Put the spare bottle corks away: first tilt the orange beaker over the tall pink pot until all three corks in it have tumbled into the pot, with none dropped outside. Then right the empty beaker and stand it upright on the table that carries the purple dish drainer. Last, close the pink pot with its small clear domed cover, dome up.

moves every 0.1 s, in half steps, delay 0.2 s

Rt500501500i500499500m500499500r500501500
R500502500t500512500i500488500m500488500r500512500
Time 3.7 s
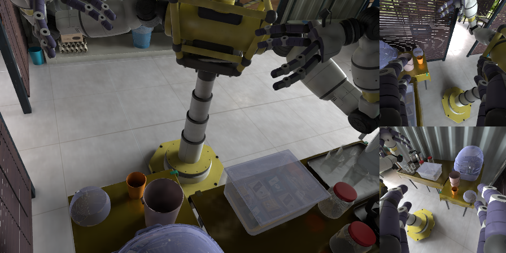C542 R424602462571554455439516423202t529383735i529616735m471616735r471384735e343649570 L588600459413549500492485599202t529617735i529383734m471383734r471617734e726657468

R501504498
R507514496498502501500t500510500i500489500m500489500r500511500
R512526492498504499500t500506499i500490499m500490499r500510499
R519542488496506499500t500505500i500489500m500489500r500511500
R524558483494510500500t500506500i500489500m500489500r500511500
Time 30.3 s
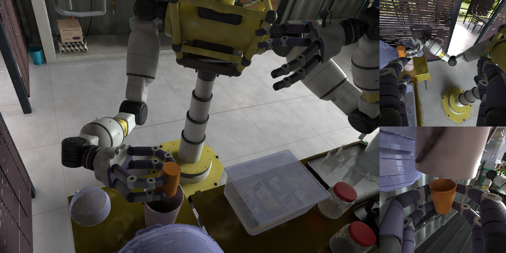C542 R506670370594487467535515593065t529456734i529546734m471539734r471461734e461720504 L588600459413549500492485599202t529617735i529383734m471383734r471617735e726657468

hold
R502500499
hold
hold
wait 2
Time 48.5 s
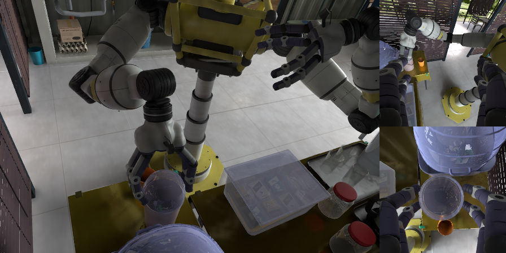C542 R506681369515591462407500462124t530421735i529571735m471574735r471418734e421663474 L588600459413549500492485599202t529617735i529383734m471383734r471617735e726657468

R499464504t500473499i500531500m500529500r500472500
R497450511t500480499i500526499m500524499r500481500e487458491
R489440526m500513499r500493499e463434494
R481436541t500498500r500502500e444424501
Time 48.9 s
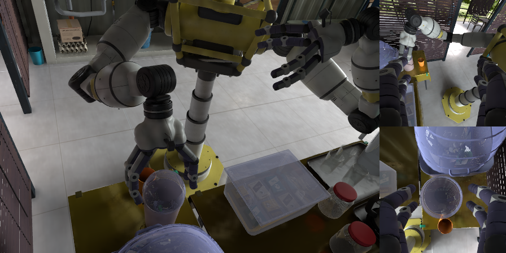C542 R505675370515591461407500462176t530397735i529599735m471600735r471393735e420658473 L588600459413549500492485599202t529617735i529383734m471383734r471617735e726657468

R473438558t500499500i500502500e429428514
R470444569502500499500e429432520
R471456565e434434523
R476468553e446448522
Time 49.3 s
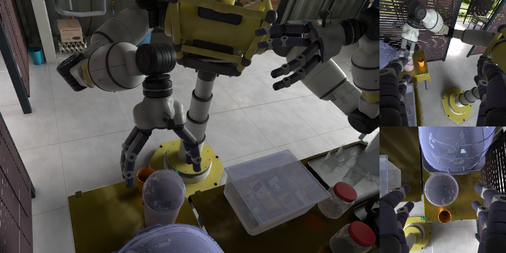C542 R502662380514590460407498463190t530392735i529608734m471607735r471392734e406644475 L588600459413549500492485599202t529617735i529383734m471383734r471617735e726657468

R485482534
R491490519
hold
R501498502504500499500
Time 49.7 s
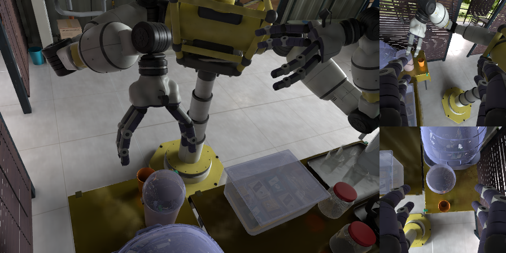C542 R497656390514590460407498463191t530392734i529608734m471607735r471392734e398637479 L588600459413549500492485599202t529617735i529383734m471383734r471617735e726657468

R500500500
R500500500
hold
hold
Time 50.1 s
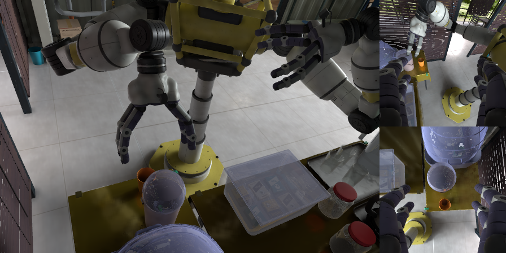C542 R497656390515591461407500463191t530392734i529608734m471607735r471392734e398637478 L588600459413549500492485599202t529617735i529383734m471383734r471617735e726657468

hold
hold
hold
hold
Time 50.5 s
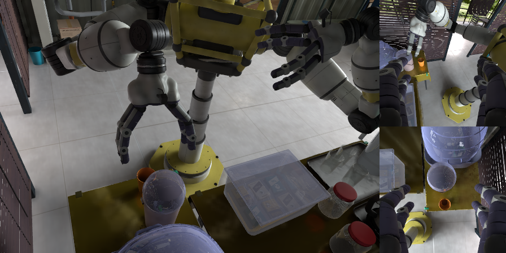C542 R497656390515591462407500463191t530392734i529608734m471607735r471392734e398637478 L588600459413549500492485599202t529617735i529383734m471383734r471617735e726657468

hold
hold
hold
hold
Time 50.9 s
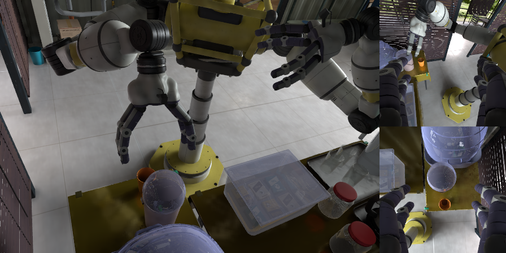C542 R497656390515591462407500463191t530392734i529608734m471607735r471392734e398637478 L588600459413549500492485599202t529617735i529383734m471383734r471617735e726657468

done
